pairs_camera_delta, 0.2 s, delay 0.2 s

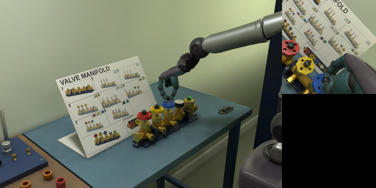R 109 8 1226, 1 92 39, -87 -18 46, 11, tips 16 31 124, 24 57 125, 7 57 125, -10 42 56, -22 41 51. Base. Camera 632, -1 -92 -38

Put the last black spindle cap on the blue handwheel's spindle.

position x=+2 y=+8 z=+3 grip=-11 thumb thumb_x=+0 thumb_y=+10 thumb_z=-3 index index_x=+0 index_y=-3 index_z=-1 middle middle_x=-1 middle_y=-3 middle_z=-1 ring ring_x=+0 ring_y=+0 ring_z=+0 little little_x=+0 little_y=+1 little_z=+0
